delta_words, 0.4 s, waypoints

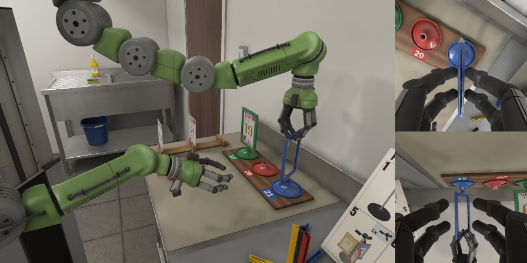R 67 422 627, 87 41 28, -31 0 95, 33, tips 18 -24 146, 18 24 146, -18 24 147, -18 -24 146. L 299 320 709, 0 100 0, 72 0 -69, 8, tips 19 12 146, 18 -12 147, -18 -12 147, -18 12 147. Base. Camera 541, -1 40 92, 100 2 0

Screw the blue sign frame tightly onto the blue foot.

R left 1 open 1t500500500i500501500m500500500r500500500 L right 1 up 24 ccw 23 open 21t500511500i500490500m500489500r500510500 B500500500
